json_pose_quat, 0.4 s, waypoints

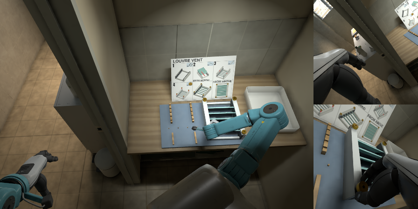R 286 -492 96, 0 0 -100, 19 -98 0, 24, tips 14 26 124, 21 65 124, 4 65 124. L 435 217 599, 0 0 -100, -82 57 0, 96, tips 15 12 123, 21 -106 124, 4 -106 125. Base. Camera 73 108 1216, 43 -38 -82, -71 -70 -4
{"right": {"position": [0.286, -0.492, 0.096], "rotation": [0.000, 0.995, 0.095, 0.002], "gripper": 0.024, "thumb": [0.014, 0.026, 0.124], "index": [0.021, 0.065, 0.124], "middle": [0.004, 0.065, 0.124]}, "left": {"position": [0.435, 0.217, 0.599], "rotation": [0.002, 0.461, -0.887, 0.001], "gripper": 0.096, "thumb": [0.015, 0.012, 0.123], "index": [0.021, -0.106, 0.124], "middle": [0.004, -0.106, 0.125]}, "base": [0.000, 0.000, 0.000]}

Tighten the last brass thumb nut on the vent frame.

{"right": {"position": [0.287, -0.492, 0.096], "rotation": [0.000, 0.868, 0.496, 0.003], "gripper": 0.026, "thumb": [0.014, 0.025, 0.124], "index": [0.021, 0.067, 0.125], "middle": [0.004, 0.066, 0.124]}, "left": {"position": [0.434, 0.217, 0.599], "rotation": [-0.001, 0.463, -0.886, 0.000]}}
